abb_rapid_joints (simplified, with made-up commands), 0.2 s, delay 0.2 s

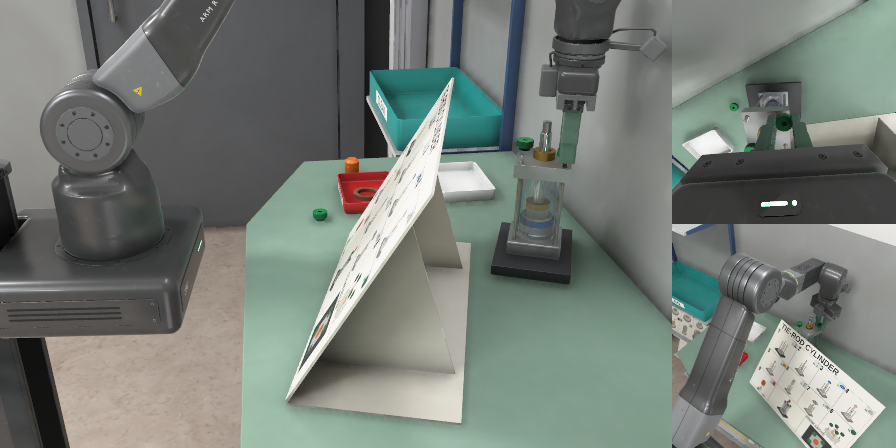R joints -3 50 54 0 76 -161, 703 -29 184, 1 1 -100, -28 -96 -1, 21. Torso joints 502. Base. Camera 373 -956 531, 1 90 -44, 100 -2 -2
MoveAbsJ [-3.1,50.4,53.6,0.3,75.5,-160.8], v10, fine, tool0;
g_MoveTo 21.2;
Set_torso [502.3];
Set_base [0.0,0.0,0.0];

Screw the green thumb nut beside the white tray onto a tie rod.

MoveAbsJ [-3.1,50.7,54.1,0.4,74.9,-160.8], v10, fine, tool0;
g_MoveTo 0.0;
Set_base [0.1,0.1,0.0];
